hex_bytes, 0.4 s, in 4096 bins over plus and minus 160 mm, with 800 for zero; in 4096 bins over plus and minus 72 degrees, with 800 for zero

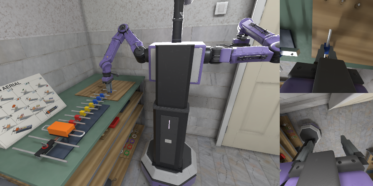R 732 249 1043, 0 100 0, 96 0 -29, 94. L -279 470 1012, 0 100 0, 34 0 94, 17. Base. Camera 1315, -2 45 89, 100 5 0

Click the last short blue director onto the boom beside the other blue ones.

80080080080080080000073A4646047FD807798FFF800800800
